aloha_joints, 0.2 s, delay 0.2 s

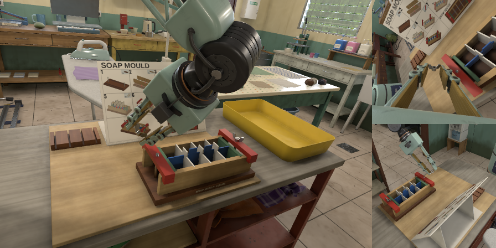R joints 33 51 81 28 84 -81, 740 -269 179, -17 67 -73, 53 -56 -64, 41. Torso joints 155. Camera 562 -785 484, 46 77 -45, 88 -46 13
[0.572, 0.891, 1.414, 0.490, 1.458, -1.416, 0.23, 0.155]

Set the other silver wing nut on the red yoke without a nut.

[0.649, 0.993, 1.326, 0.668, 1.627, -2.026, 0.20, 0.155]
